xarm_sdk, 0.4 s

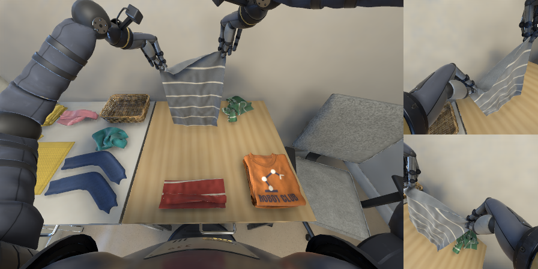R 650 -72 1198, 14 14 -98, 96 24 17, 0, tips 15 41 125, 23 50 125, 4 48 126, -13 47 122, -27 49 110. L 646 146 1155, 8 -37 -93, -96 23 -17, 0, tips 13 -43 125, 22 -50 126, 4 -51 126, -13 -47 122, -28 -49 110. Base. Head 0 52. Camera 125 0 1407, 61 0 -79, 0 -100 0
right.set_servo_cartesian([650.3, -71.9, 1198.4, 170.2, -5.8, 105.2])
right.set_gripper_position(0)
right.move_thumb(15.4, 40.6, 125.3)
right.move_index(23.0, 49.7, 125.4)
right.move_middle(4.5, 47.8, 126.2)
right.move_ring(-12.6, 46.8, 121.9)
right.move_little(-27.4, 49.2, 109.5)
left.set_servo_cartesian([646.4, 146.2, 1155.3, -169.5, -19.5, -106.9])
left.set_gripper_position(0)
left.move_thumb(13.1, -43.1, 124.9)
left.move_index(21.6, -50.2, 125.6)
left.move_middle(3.7, -50.7, 125.8)
left.move_ring(-12.6, -46.7, 122.1)
left.move_little(-27.8, -48.9, 109.7)
base.move(0.0, 0.0, 0.0)
head.move(0.1, 52.1)

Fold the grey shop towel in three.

right.set_servo_cartesian([659.1, -71.7, 1193.6, 170.1, -5.8, 105.2])
right.move_thumb(17.4, 63.3, 116.0)
right.move_index(19.9, 37.3, 120.9)
right.move_middle(4.9, 40.8, 122.5)
right.move_little(-27.5, 49.1, 109.5)
left.set_servo_cartesian([656.0, 146.5, 1152.1, -169.4, -19.5, -106.8])
left.move_thumb(16.8, -65.3, 115.9)
left.move_index(19.6, -37.0, 120.1)
left.move_middle(4.4, -44.0, 122.3)
left.move_ring(-12.6, -46.6, 122.1)
left.move_little(-27.7, -48.9, 109.7)
base.move(0.2, 0.0, 0.0)
head.move(0.0, 52.0)
